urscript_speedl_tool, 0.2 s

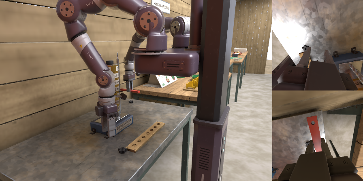R -55 367 1475, 1 100 -1, 50 0 86, 25. L -120 365 760, 1 100 0, -55 0 83, 46. Base. Camera 1210, 0 24 97, 100 2 0

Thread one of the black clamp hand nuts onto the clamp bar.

speedl(in_tool([0.000, 0.000, 0.000, 0.00, 0.00, 0.00]), a=5) # right
rq_move(221) # right
speedl(in_tool([0.000, 0.002, 0.000, 0.00, 0.00, 0.00]), a=5) # left
rq_move(130) # left
set_base([-0.008, 0.002, 0.00])
